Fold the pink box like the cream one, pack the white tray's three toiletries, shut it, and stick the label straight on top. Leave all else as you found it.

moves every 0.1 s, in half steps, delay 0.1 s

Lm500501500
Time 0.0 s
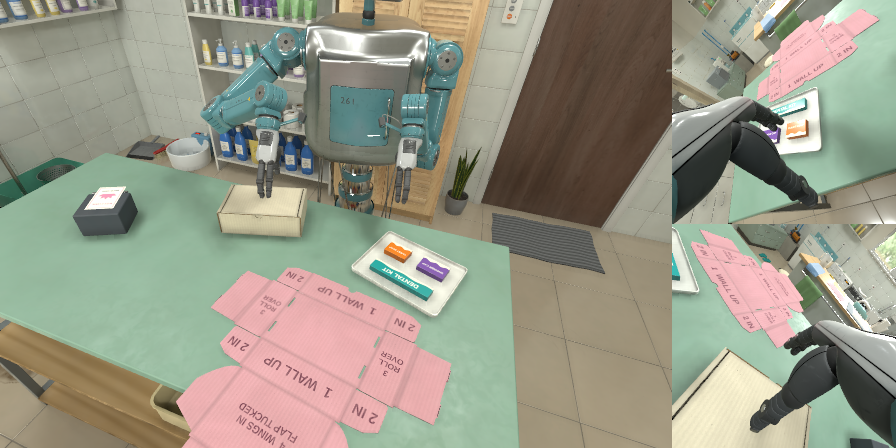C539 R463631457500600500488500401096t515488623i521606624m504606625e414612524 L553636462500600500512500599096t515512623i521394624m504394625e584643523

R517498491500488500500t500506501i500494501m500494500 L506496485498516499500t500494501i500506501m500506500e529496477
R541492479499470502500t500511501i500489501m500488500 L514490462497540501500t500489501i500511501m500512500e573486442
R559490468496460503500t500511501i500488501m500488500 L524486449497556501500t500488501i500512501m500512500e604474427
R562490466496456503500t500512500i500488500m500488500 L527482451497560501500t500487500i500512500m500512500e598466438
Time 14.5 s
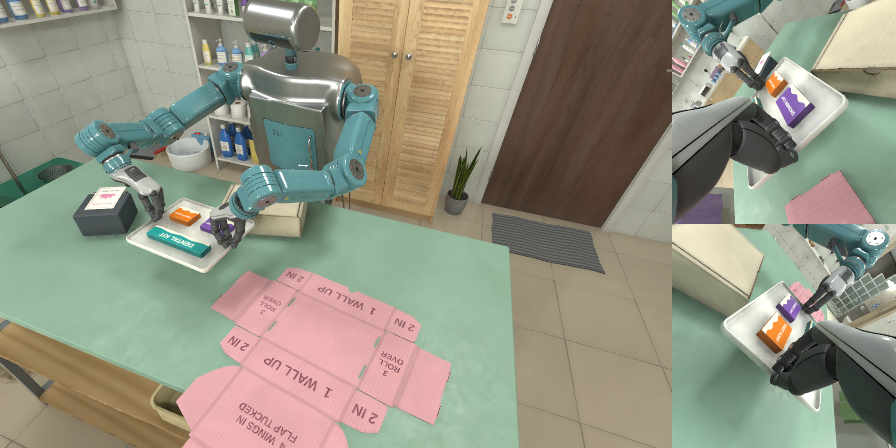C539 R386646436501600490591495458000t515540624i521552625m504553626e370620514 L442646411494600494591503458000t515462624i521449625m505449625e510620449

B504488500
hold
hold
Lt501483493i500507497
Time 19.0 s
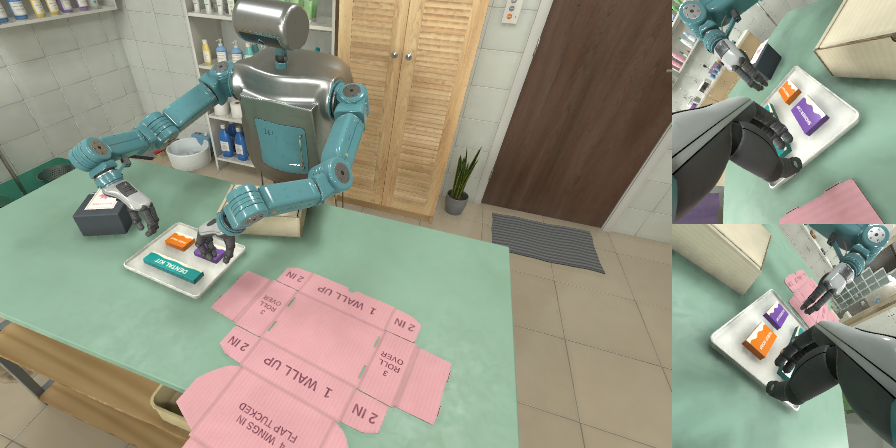C539 R378656435499600490589496455024t515528624i522567626m504566625e366624515 L435656409493600493592504461024t515473624i521434626m504434625e503624452

R479480493497530496500 L504480480500468504500
R475482491496538495500 L505480475502460505500
R470482488496548495500 L508484470502452505500
R464484487496556495500 L509484464501444507500
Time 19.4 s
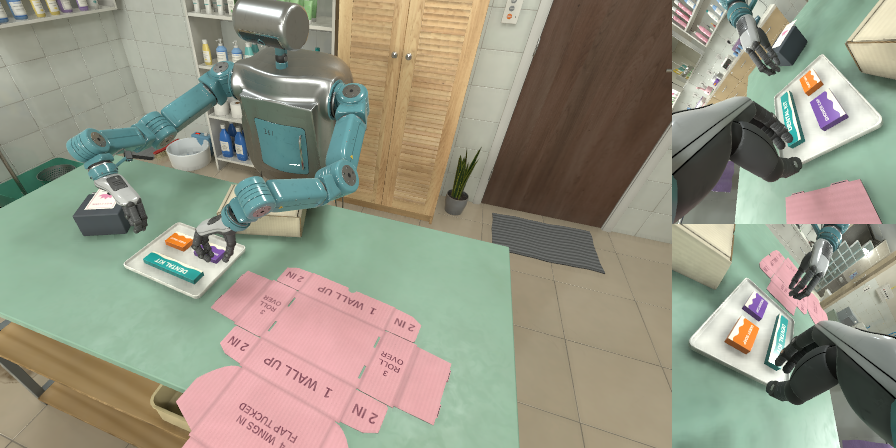C539 R374652433499599488575493434024t515528624i522567626m504566625e363625518 L436652404492599492599507486024t515473624i521434626m504434625e508626451

R459486484494564494500e476512530 L510486457501438510500
R455488482493570492500 L510486453501430510500
R449490481493576492500 L512490449501422510500
R445490479493584492500 L514492446500416512500
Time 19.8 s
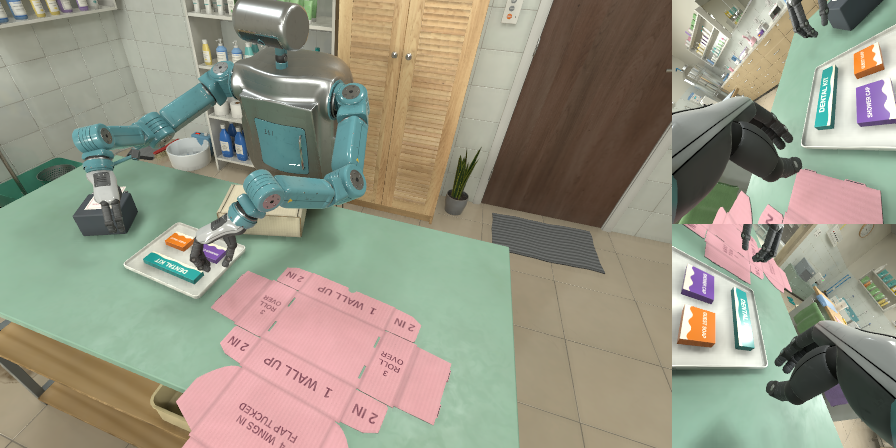C539 R364649429497599485534487407024t515528624i522567626m504566625e358628524 L438649394490599488593513534024t515473624i521434626m504434625e513630452

R445494476491590491500 L514496442502410513500
R441496474491596491500 L512496438502404513500
R452498480492578493500 L508498452500424512500
R475498491495538497500 L504498477499462506500
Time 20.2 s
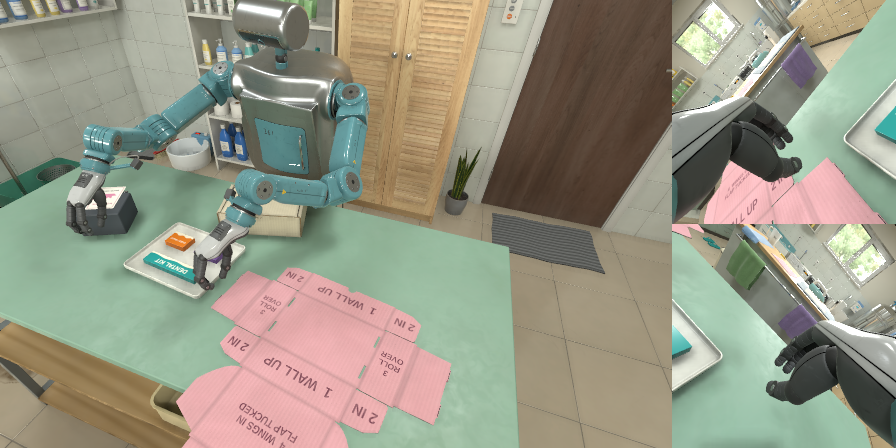C539 R352648424494598483469482407024t515528624i522567626m504566625e360629524 L441648381491598483551519584024t515473624i521434626m504434625e511632453

R495500497 L503500495
hold
R502502501502500501500
hold
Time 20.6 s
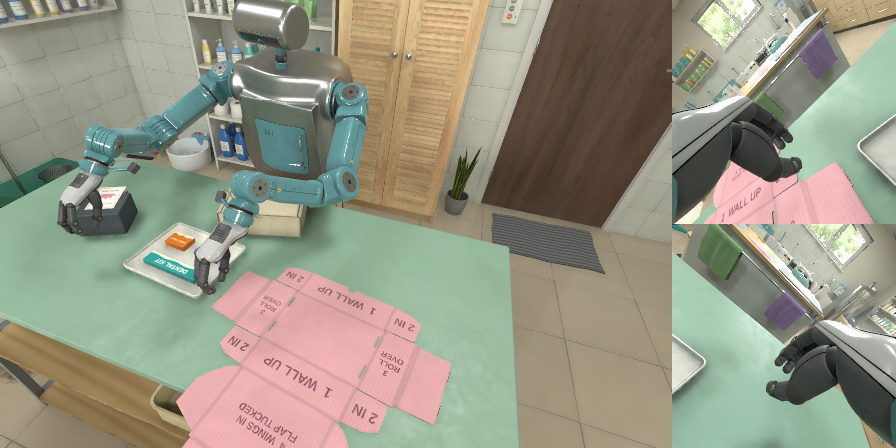C539 R350648423492598482460480410024t515528624i522567626m504566625e361630522 L442648380491598482542520588024t515473624i521434626m504434625e508632454

hold
B500502500
B499508500
R501500498 B498517499
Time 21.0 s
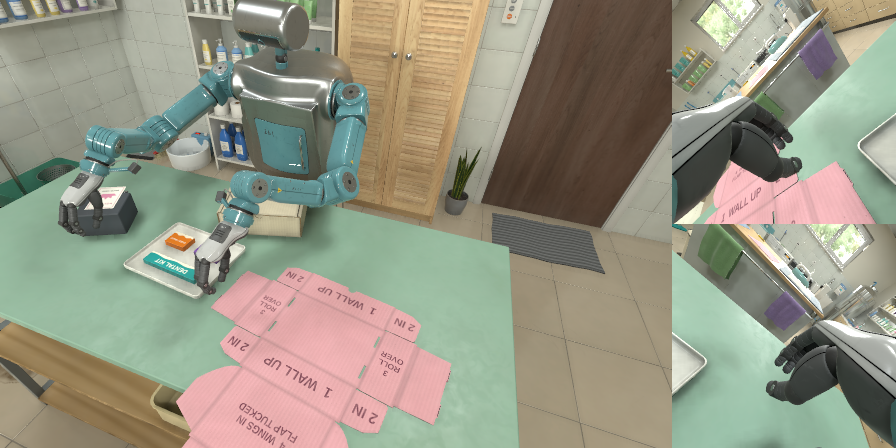C539 R351648423492598482460481410024t515528624i522567626m504566625e362630522 L442648380491598482543520588024t515473624i521434626m504434625e509632454

B497526498
B496534498
B496541498
B495548498
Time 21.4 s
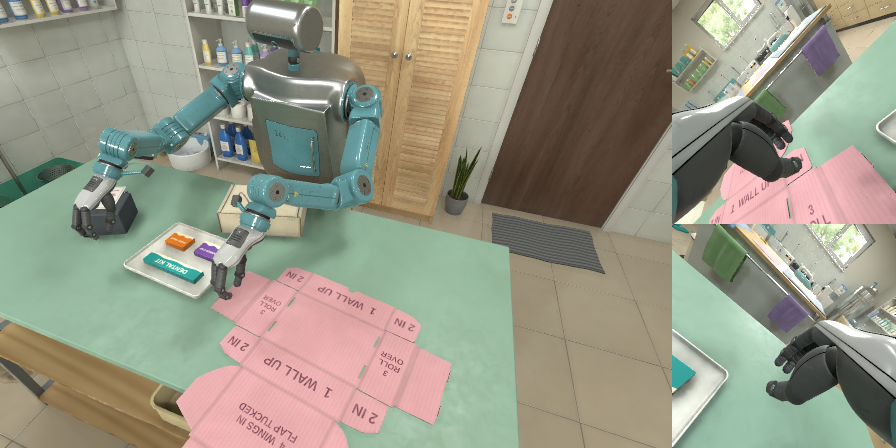C539 R362648420492598482460481410024t515528624i522567626m504566625e372629519 L453648376491598482543520588024t515473624i521434626m504434625e518632450

B495553497
B494558497
B493562497
B493565497
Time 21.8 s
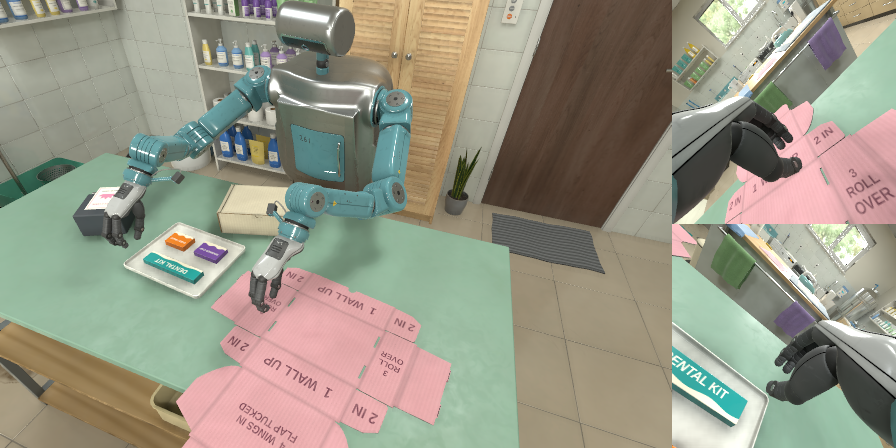C539 R384648413492598483459481411024t515528624i522567626m504566625e393629512 L475648368491598482544520588024t515473624i521434626m504434625e539632442

B493567497
B493568496
B493567496
B494565497
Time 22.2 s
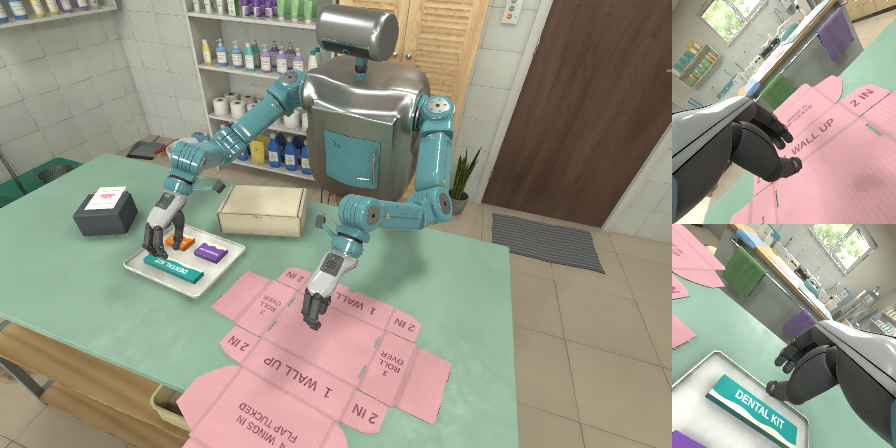C539 R411648404492598483458481411024t515528624i522567626m504566625e421629504 L502648358491598482545520587024t515473624i521434626m504434625e567632432

B494563497
B494559497
B494554497
B495548497
